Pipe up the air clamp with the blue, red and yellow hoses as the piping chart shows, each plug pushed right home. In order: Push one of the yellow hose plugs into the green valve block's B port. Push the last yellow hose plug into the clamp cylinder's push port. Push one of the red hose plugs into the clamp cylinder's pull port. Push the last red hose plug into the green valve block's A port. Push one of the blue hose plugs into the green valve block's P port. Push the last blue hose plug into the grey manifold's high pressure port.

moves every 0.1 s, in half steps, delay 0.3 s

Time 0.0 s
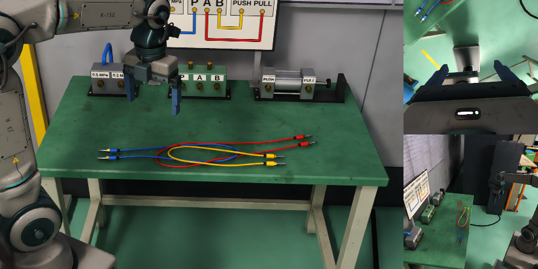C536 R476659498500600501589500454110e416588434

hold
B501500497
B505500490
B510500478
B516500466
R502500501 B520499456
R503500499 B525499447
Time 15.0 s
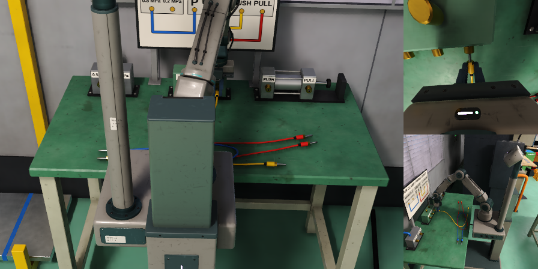C536 R519740647501600501600499498014e517621582

R500500517
R502500524
R500500528
R500500528
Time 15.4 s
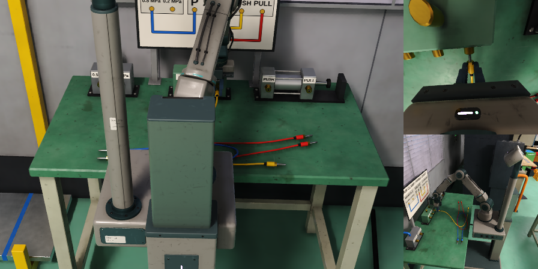C536 R519740648500600501600500498014e517621582

R502502535
R502502535
R502502530
R502502530
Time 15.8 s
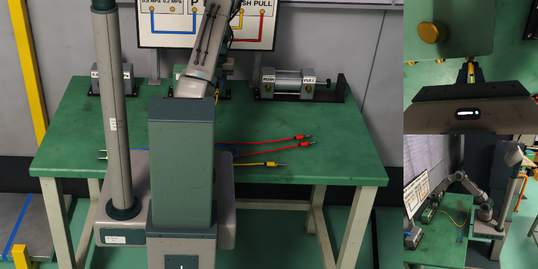C536 R519740651500600500600500498014e517624584

hold
R501502520
R501502509
R501502503
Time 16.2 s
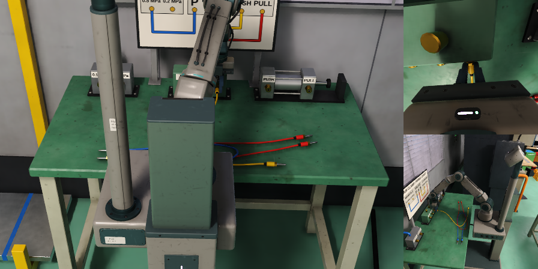C536 R519740652500600497600500498015e517626586

R500502500
R500500500
R500500500
hold
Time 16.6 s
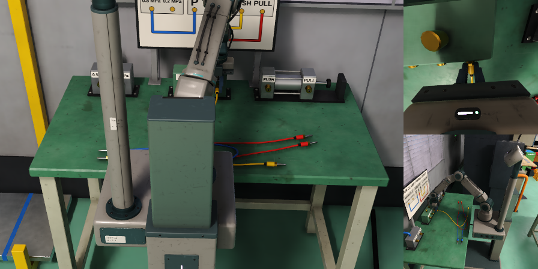C536 R519740652500600500600500498014e517624585

hold
R500500500502500501514
hold
hold
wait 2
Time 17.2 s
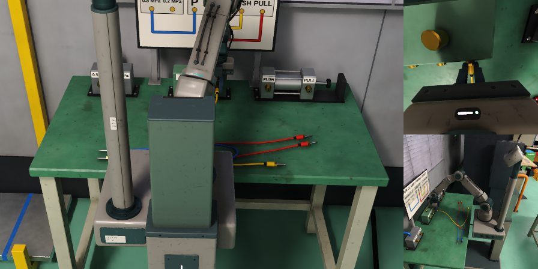C536 R519740652500600501600500498027e517624585

hold
R501482496500502500500
R504466489500504500500
R514458469500516500500
R525462445498528499500
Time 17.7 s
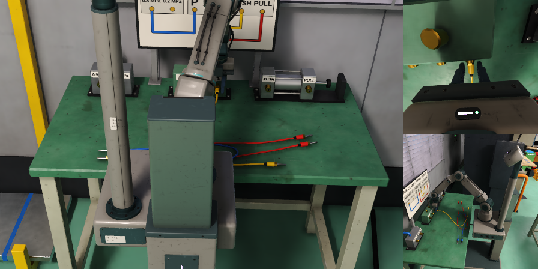C536 R519740652500600502600500497028e517623584

R537466424498540499500
R543474407500548500500
R549486397500554500500
R549498390497556501500
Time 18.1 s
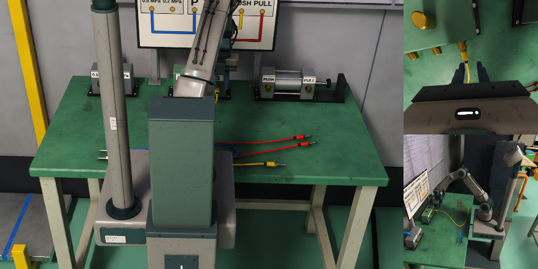C536 R524731642501600501598500479028e516614575

R550504388497556501500
R550506388500556500500
R550506388500556500500
R549506390498556499500
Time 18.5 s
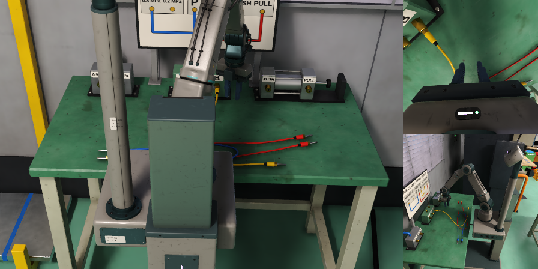C536 R533730622500600501584500446028e516606566

R550506388497556501500
R549506390499556502500
R548506394500554500500
R546508400498550499500
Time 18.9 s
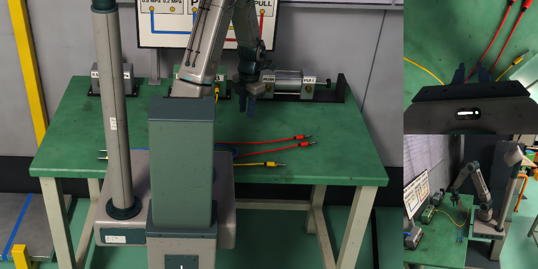C536 R544731599501600500556500417028e517601555

R539510412498544499500
R535512423498538499500
R527512440500532500500
R520510452500526500500
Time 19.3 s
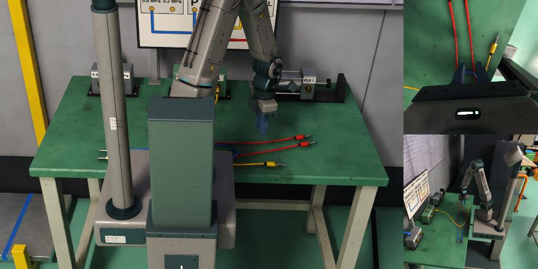C536 R554733574500600500517500401028e521597546

R514508467500518500500
R510506478498512499500
R506504489
hold
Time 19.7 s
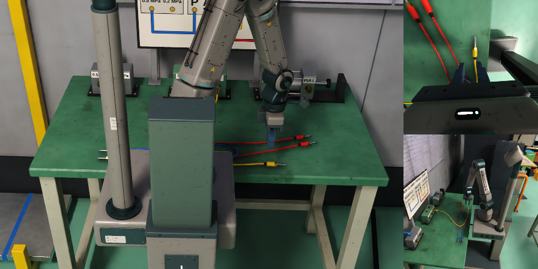C536 R559735563500600500498500400028e524598543

hold
hold
hold
R503516499
R508536496502502501500
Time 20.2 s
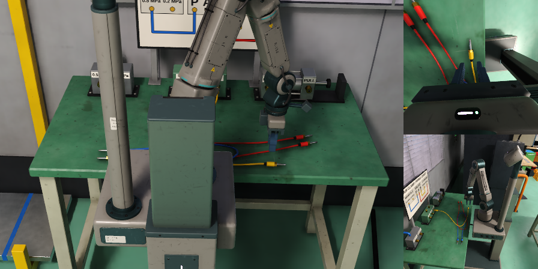C536 R560735562500600500495500400028e525598543

R510552497
R508558496
R503554497
R501544498
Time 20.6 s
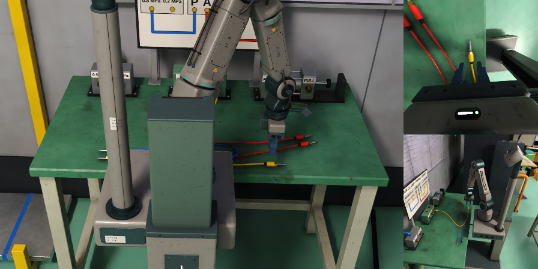C536 R561742562500600500494500400028e531602546

R501532498
R500522500
hold
R500502500
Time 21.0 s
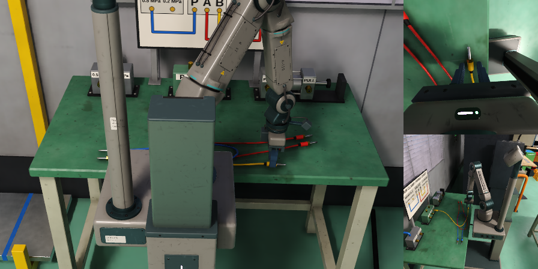C536 R562751561500600500494500400028e539607549

hold
R500500500500500500472
hold
hold
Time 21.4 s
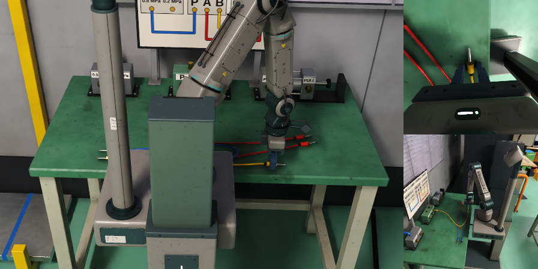C536 R562753561500600500494500400028e541609551

hold
hold
hold
R499480502
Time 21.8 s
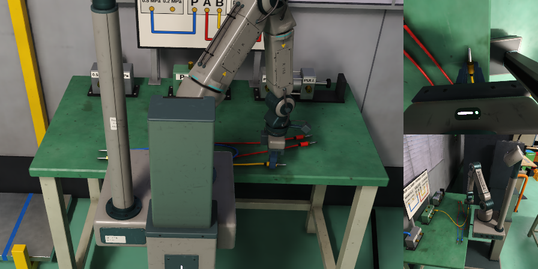C536 R562753561500600500494500400014e541609551

R500458504499496502500
R503438516500484500500
R509428529500470500500e445460471
R512416543500458500500e445462465
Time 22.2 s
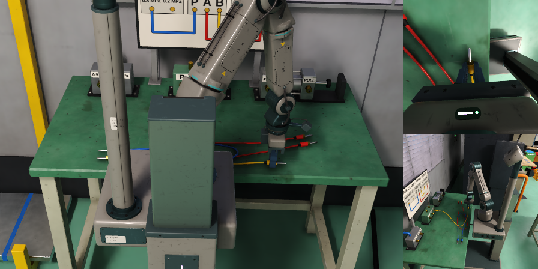C536 R562750562500600500494500400014e540608550

R515408551499450502500
R517412564499444502500
R520426578500440500500
R525450594500438500500
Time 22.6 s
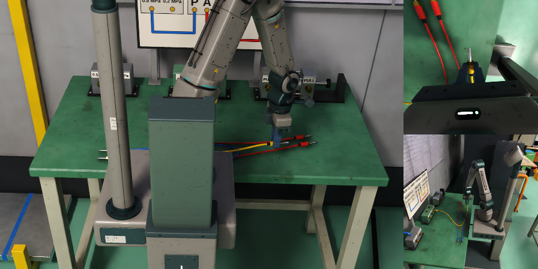C536 R564734568500600500518500402014e529600544

R528474609500438500500
R529492617500440500500
R530498620500442500500
R529500617500444500500
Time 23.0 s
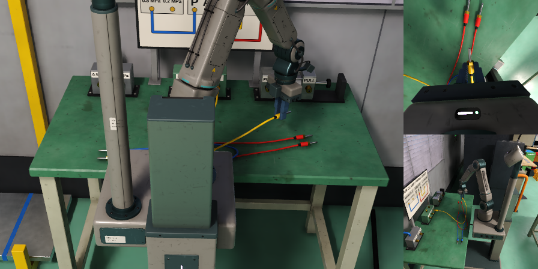C536 R569720589500600499563500422014e526599545

R529504613502444501500
R527508606502448501500
R525510594502454501500
R521512582500460500500
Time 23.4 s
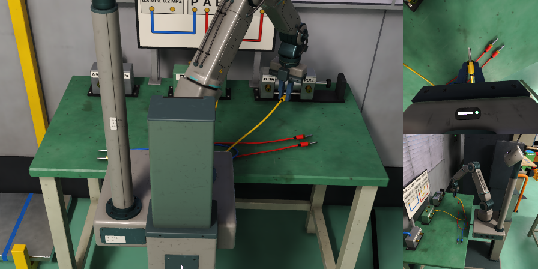C536 R574720610500600499587500450014e532605554

R517514568501466498500
R513514556501472498500
R511512545502478501500
R508508531502484501500
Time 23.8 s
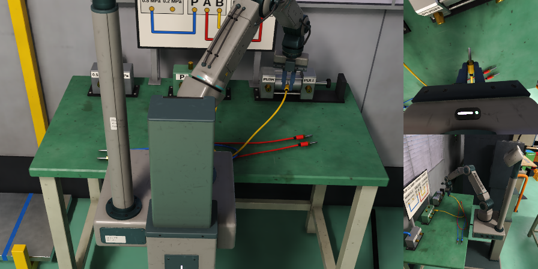C536 R580723631500600499599500484014e541619567

R506506519500490500500
hold
R500502504500498500500
hold
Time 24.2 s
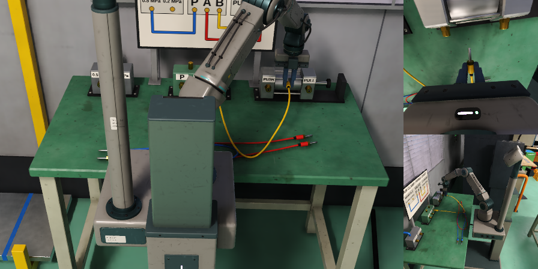C536 R581724638500600499600500496014e543624570

hold
hold
R487512501
R471528502
R455546507
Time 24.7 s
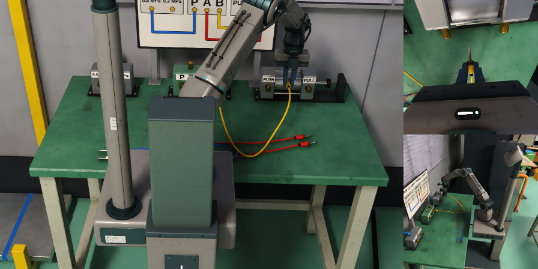C536 R582725639500600499600500497014e543625571

R446556508e491512518
R448554508
R459544508498500499500
R475526514
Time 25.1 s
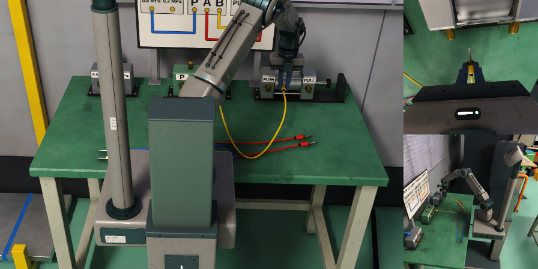C536 R576730640500600499600500497014e542626573

R488512521
R499502521
R500500517
R501500515
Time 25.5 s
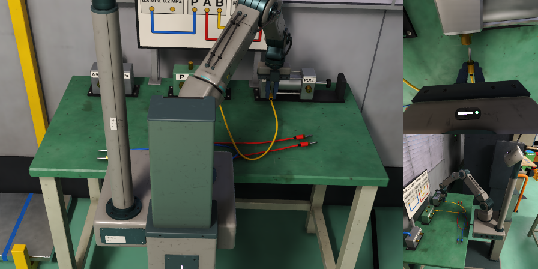C536 R568739642500600498600500497014e540629577

hold
hold
hold
R503500499500500500500
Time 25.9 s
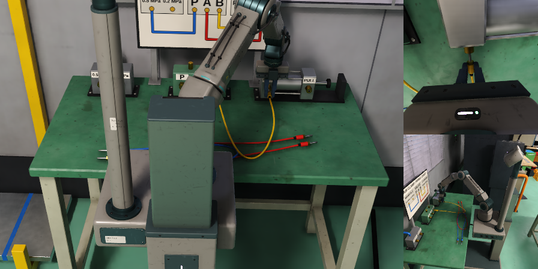C536 R567740646500600498600500497014e540631579

R503500503
R502500511
R502500522
R503500527
R503500527
R503500531
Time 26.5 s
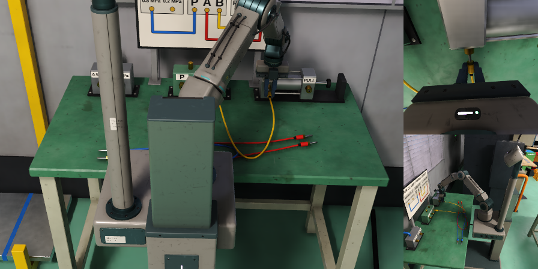C536 R567740647499600498600501498014e540633581

R503502537
R504500536
R504500529
hold
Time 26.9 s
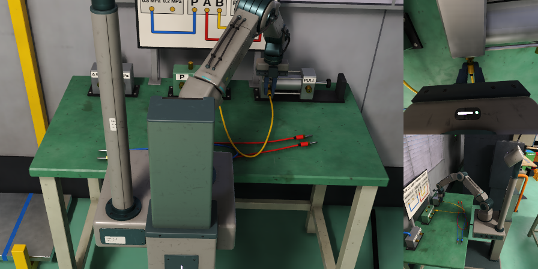C536 R567740650499600497600501498014e540636583

R504502523
R503502514
R502500505
R504500501
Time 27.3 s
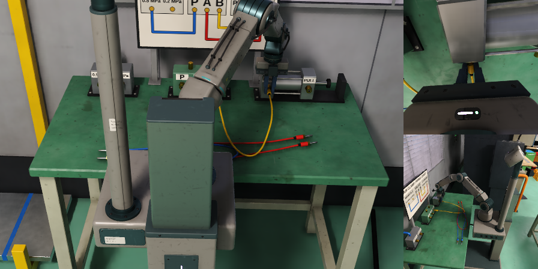C536 R567740651499600495600501497014e539637584

R503500499
hold
hold
R502500501
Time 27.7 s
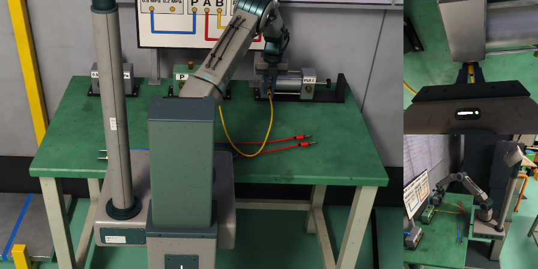C536 R567740651500600497600500497014e539635583

hold
hold
R502500501501500498515
R502500501501500498514
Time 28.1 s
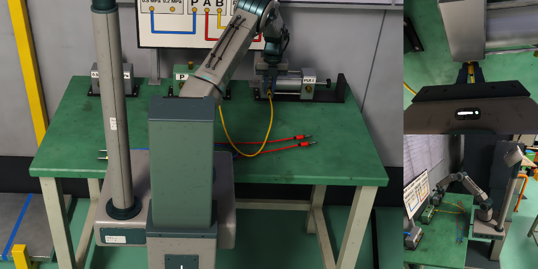C536 R567740651500600498600500497014e539635582

hold
hold
hold
hold
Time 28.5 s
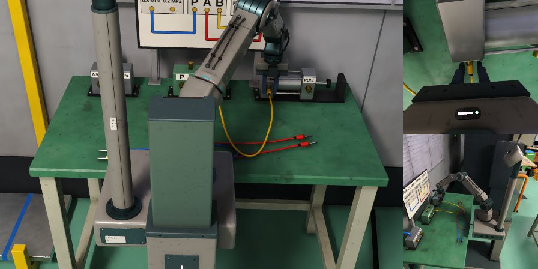C536 R568740651500600498600500497028e539635582

R499482497
R501462492500504500500
R508448477500518500500
R517446459500532500500
R523442443502546501500
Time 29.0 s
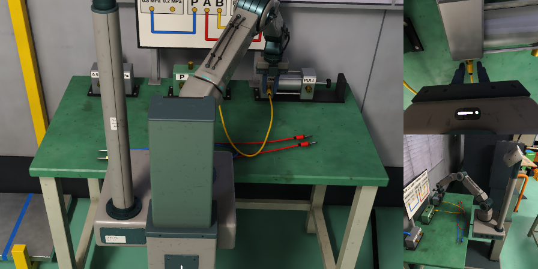C536 R568738651500600498600500497028e539634582

R528444431502556501500
R533458423500560500500
R536478415497560501500
R538498410500560500500
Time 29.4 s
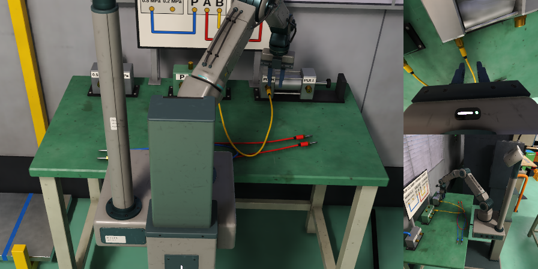C536 R571726641500600500596500471028e537624575

R539512406500560500500
R536522409500558500500
R533530416500556500500
R529536428500552500500
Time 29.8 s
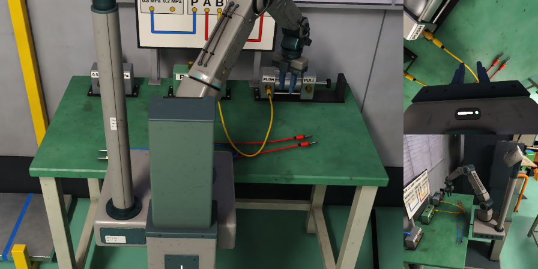C536 R579722623500600500574500433028e536615565

R525538439498546499500
R519536454498536499500
R513532466500528500500
R509524476500520500500
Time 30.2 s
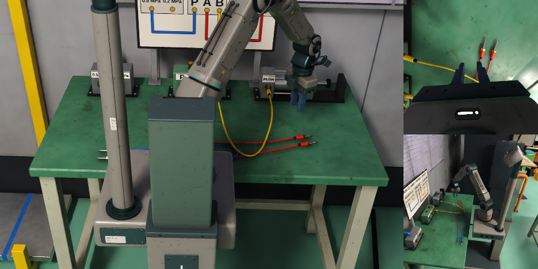C536 R586729606499600500542501409028e537612560

R506516483500514500500
R503508492
Re504500495
hold
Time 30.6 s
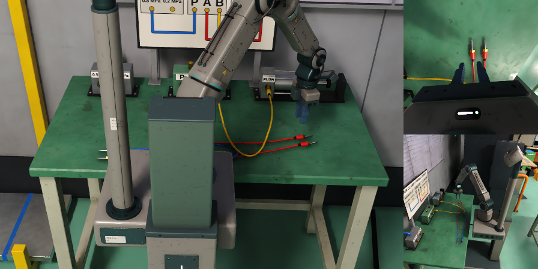C536 R588735599499600500524500403028e540614561

hold
hold
hold
hold
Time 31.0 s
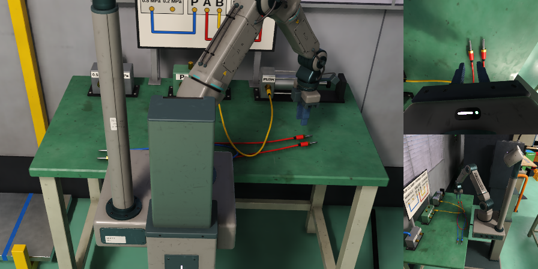C536 R589736599499600500522500403028e540614560

R503516499
R505536498
R505552498
R504558500
R503554499501500498500
R503544499
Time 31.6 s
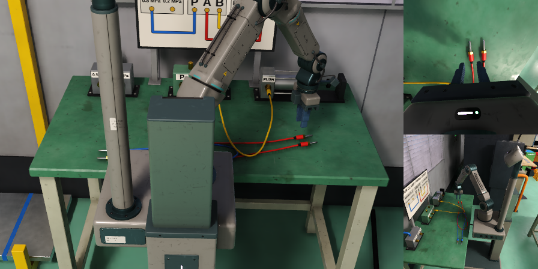C536 R589741598499600500523500403028e543618562

R501530498
R500520500
R500510500
hold
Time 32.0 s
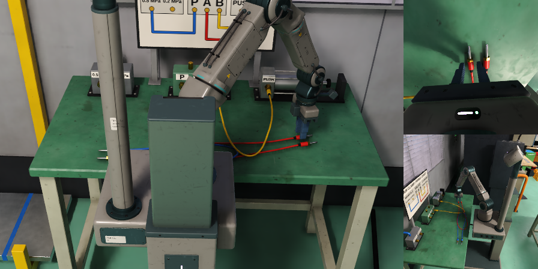C536 R590751598500600500523500403028e547623565

hold
R500500500500500500472
hold
hold
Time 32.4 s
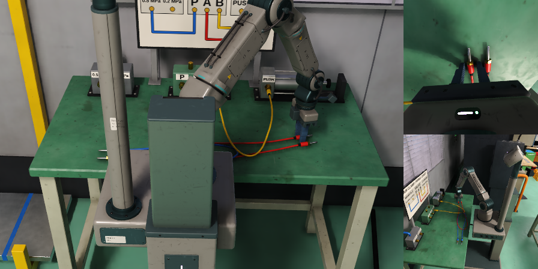C536 R590753598500600500523500403028e547624566

hold
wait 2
R500480500500496500500
R500458500500490500500
R503432503500480500500
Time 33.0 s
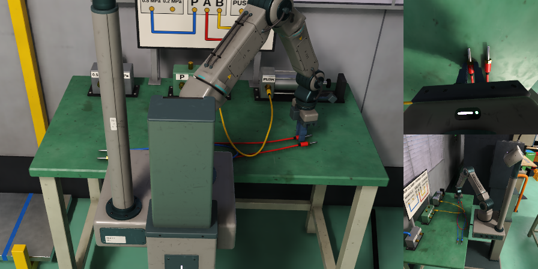C536 R590753598500600500523500403014e547624566

R507416511497468501500
R519406524497454501500
R528408538496444500500
R539422551496438500500
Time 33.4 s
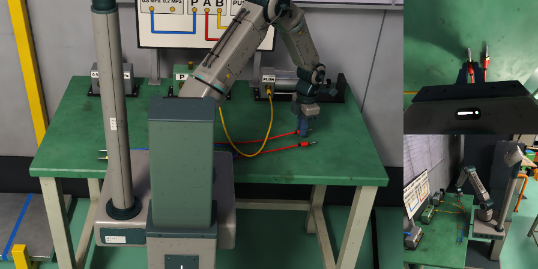C536 R590743599500600500533500406014e544617561

R545442562496436499500
R554468573496438499500
R559488582497438497500
R559500582499442497500
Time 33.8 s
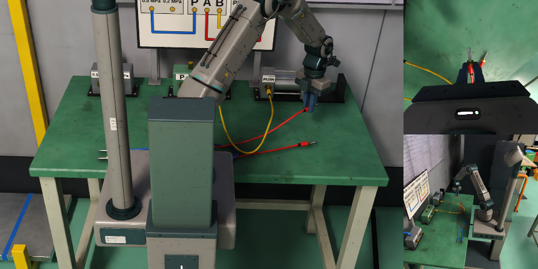C536 R595726606500600498564498423014e543615559

R556502574499446497500
R548506565499454497500
R540510558499460497500
R534510547501468498500
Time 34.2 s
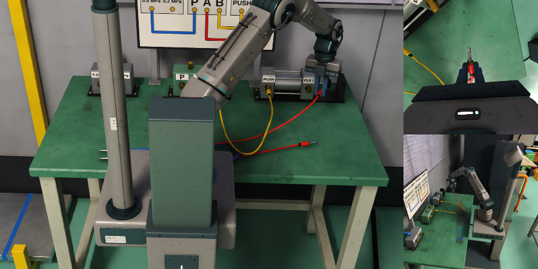C536 R609722624503600496593495463014e553630567

R525508535501474498500
R519508524501482498500
R511506517501488498500
R505502508
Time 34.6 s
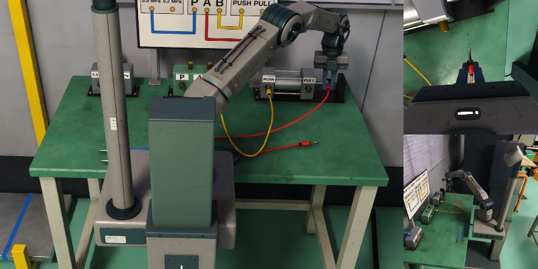C536 R616724634505600496599494487014e557641572

hold
R500500500500498500500
hold
hold
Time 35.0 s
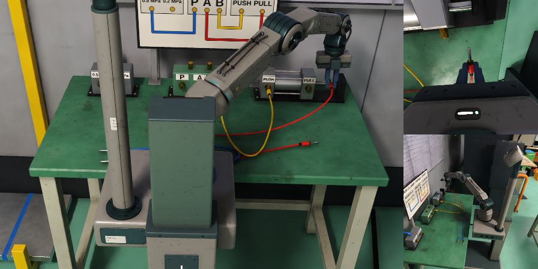C536 R619725638507600497600493496014e558647575

hold
hold
R487514501
R471528502
R456544505
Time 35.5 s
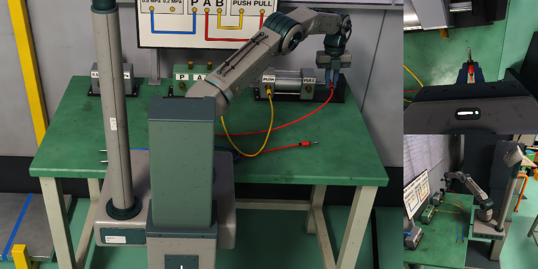C536 R619725638507600497600493497014e558647575

R447552504
R447554506
R457544507
R474526514
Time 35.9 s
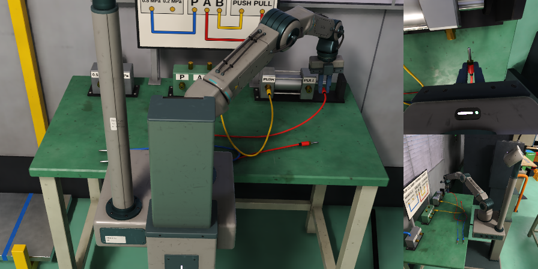C536 R612732638507600497600493497014e556645575

R489510519
R498502523
R500502517
R500500511
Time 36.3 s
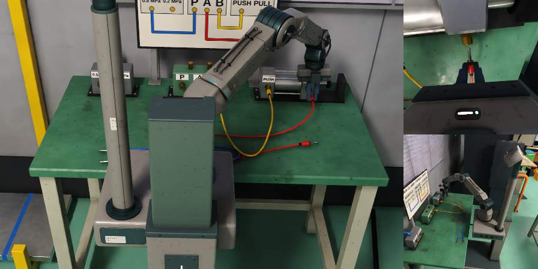C536 R605740641507600497600493497014e553644578

hold
hold
hold
R502500507
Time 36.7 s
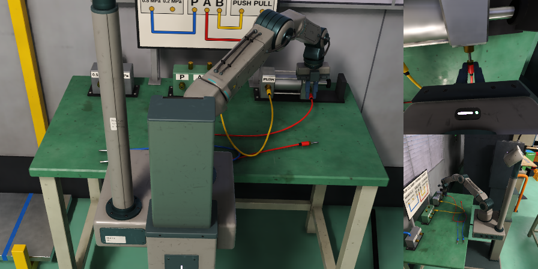C536 R605740644507600497600493497014e553647580

R500500517
R500502523
R500502528
R501502526
R502502530
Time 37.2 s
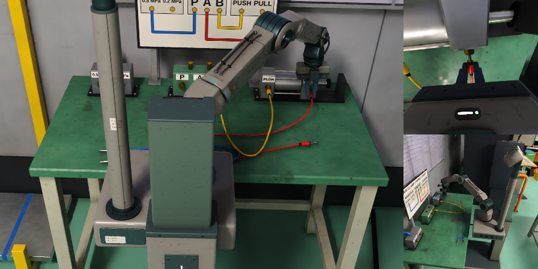C536 R605740646506600497600494497014e553650581

R502502535
R501502532
R501502526
R502502524505500498500
